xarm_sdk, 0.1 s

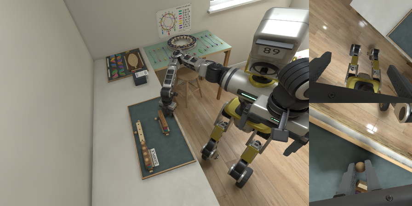R 270 -401 34, 0 0 -100, -23 97 0, 18. L 382 130 467, 0 0 -100, 0 -100 0, 110. Base. Camera 719 132 891, -38 -58 -72, -73 66 -15
right.set_servo_cartesian([270.1, -400.6, 34.0, -179.9, 0.0, -166.6])
right.set_gripper_position(141)
left.set_servo_cartesian([382.0, 130.0, 466.5, 180.0, 0.0, 0.0])
left.set_gripper_position(850)
base.move(0.0, 0.0, 0.0)

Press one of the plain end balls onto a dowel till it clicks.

right.set_servo_cartesian([272.4, -398.9, 73.3, -179.9, 0.1, -165.7])
right.set_gripper_position(68)
left.set_servo_cartesian([381.8, 130.1, 466.5, 180.0, 0.0, 0.0])
base.move(-0.2, 0.0, 0.0)
